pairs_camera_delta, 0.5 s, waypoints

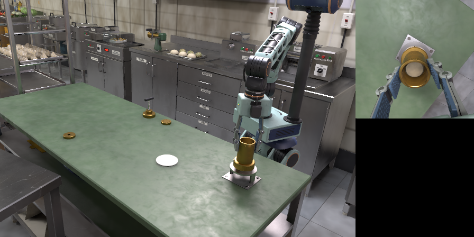R 244 93 1099, -4 92 40, 100 3 5, 57. Base. Camera 644, 4 -92 -39

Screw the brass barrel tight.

position x=+1 y=+0 z=+1 rotation rx=-0.1 ry=+1.1 rz=+0.5 grip=+17 | base forward=+0 left=+0 turn_left=+0.0
